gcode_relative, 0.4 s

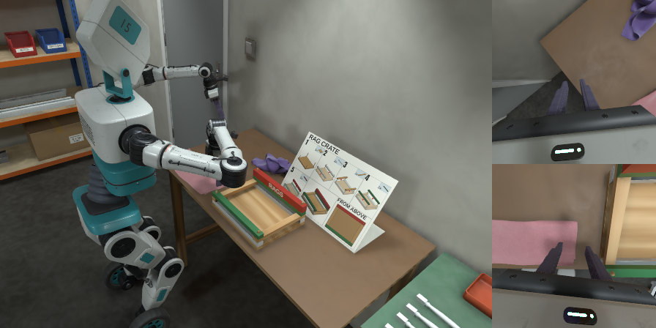R 357 -193 61, -2 4 -100, -14 -99 -4, 57. L 624 172 140, 27 -15 -95, -49 -87 0, 30. Base. Camera -269 -1211 941, 51 66 -56, 81 -59 4

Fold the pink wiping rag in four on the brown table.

T1 G91 G1 X2.7 Y0.8 Z-2.7 A0.4 B-1.2 C8.0 S54.1
